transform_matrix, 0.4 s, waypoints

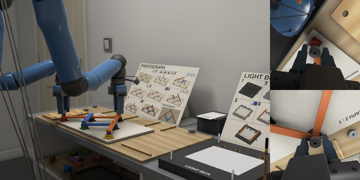R 492 -64 907, 0 0 -100, 34 94 0, 35. L 306 117 906, -1 0 -100, 89 46 -1, 35. Base. Camera -429 -1256 1248, 64 75 -16, 76 -65 -1
right matrix: -0.941 0.338 0.000 0.492 0.338 0.941 0.001 -0.064 0.000 0.001 -1.000 0.907; gripper: 0.035
left matrix: -0.457 0.890 -0.005 0.306 0.890 0.457 -0.001 0.117 0.002 -0.005 -1.000 0.906; gripper: 0.035
base: 0.000 0.000 0.000

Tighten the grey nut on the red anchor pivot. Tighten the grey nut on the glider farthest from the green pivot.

right matrix: -0.973 0.229 0.000 0.492 0.229 0.973 0.001 -0.064 0.001 0.001 -1.000 0.906; gripper: 0.000
left matrix: -0.555 0.832 0.000 0.306 0.832 0.555 0.005 0.117 0.004 0.003 -1.000 0.906; gripper: 0.000
